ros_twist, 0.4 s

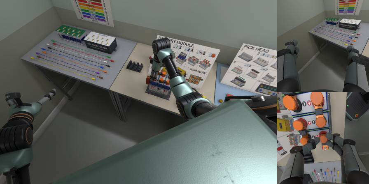R 538 -326 164, 0 0 -100, -64 77 0, 14, tips 0 -16 145, 12 15 147, -12 15 147. L 530 283 348, 93 4 -37, -5 -97 -25, 126, tips 0 75 145, 12 -74 147, -12 -74 147. Base. Camera 116 -26 801, 47 -20 -86, -39 -92 0

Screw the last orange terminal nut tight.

right_twist: {linear: {x: -0.002, y: 0.000, z: 0.000}, angular: {x: -0.01, y: 0.00, z: -2.13}}
right_gripper: {position: 0.000}
right_thumb: {thumb_x: 0.000, thumb_y: 0.000, thumb_z: 0.000}
right_index: {index_x: 0.000, index_y: 0.000, index_z: 0.000}
right_middle: {middle_x: 0.000, middle_y: 0.000, middle_z: 0.000}
left_twist: {linear: {x: 0.000, y: 0.000, z: 0.000}, angular: {x: 0.00, y: 0.00, z: 0.00}}
left_gripper: {position: 0.126}
left_thumb: {thumb_x: 0.000, thumb_y: 0.000, thumb_z: 0.000}
left_index: {index_x: 0.000, index_y: 0.000, index_z: 0.000}
left_middle: {middle_x: 0.000, middle_y: 0.000, middle_z: 0.000}
cmd_vel: {linear: {x: 0.000, y: 0.000}, angular: {z: 0.000}}
